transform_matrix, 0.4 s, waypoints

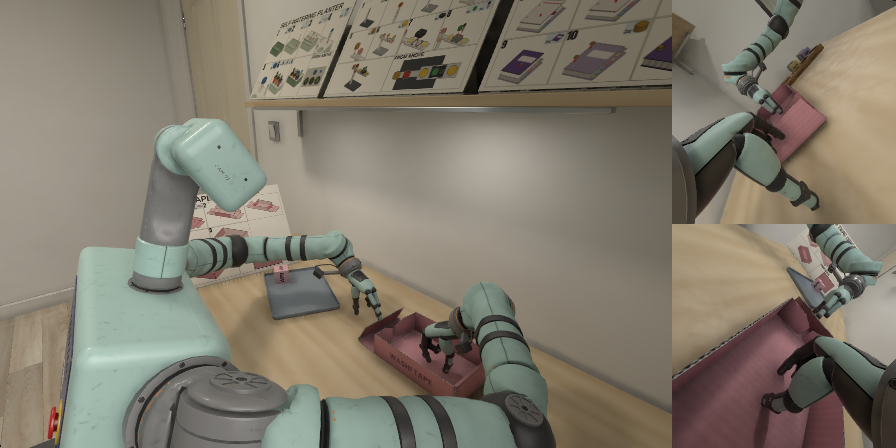R 600 -78 774, 0 -1 -100, -11 99 -1, 19, tips 13 14 105, 14 55 104, 5 36 62. L 580 128 792, 3 -29 -96, -10 95 -29, 56, tips 13 10 103, 13 -80 106, 5 -37 62. Base. Camera 74 -505 1314, 51 79 -32, 84 -55 -2
right matrix: -0.994 -0.110 0.005 0.600 -0.110 0.994 -0.012 -0.078 -0.004 -0.013 -1.000 0.774; gripper: 0.019; thumb: 0.013 0.014 0.105; index: 0.014 0.055 0.104; middle: 0.005 0.036 0.062
left matrix: -0.994 -0.103 0.035 0.580 -0.109 0.952 -0.287 0.128 -0.004 -0.289 -0.957 0.792; gripper: 0.056; thumb: 0.013 0.010 0.103; index: 0.013 -0.080 0.106; middle: 0.005 -0.037 0.062
base: 0.000 0.000 0.000

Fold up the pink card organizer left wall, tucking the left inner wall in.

right matrix: -0.994 -0.111 0.001 0.600 -0.111 0.994 -0.007 -0.080 0.000 -0.007 -1.000 0.761; gripper: 0.021; thumb: 0.014 0.018 0.105; index: 0.013 0.067 0.105
left matrix: -0.994 -0.104 0.032 0.581 -0.109 0.952 -0.285 0.127 -0.001 -0.286 -0.958 0.790; gripper: 0.057; index: 0.014 -0.081 0.106; middle: 0.005 -0.036 0.063
base: 0.000 0.000 0.001
